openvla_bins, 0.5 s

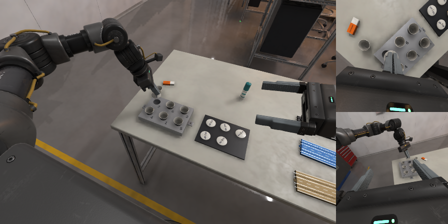R 220 -24 382, -87 -17 46, 44 -68 59, 110. L -49 -89 731, 42 53 74, 16 76 -63, 2. Camera 610, 0 -64 -77

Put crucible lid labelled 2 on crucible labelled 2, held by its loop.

128 128 128 128 128 128 255 112 104 157 128 86 77 7
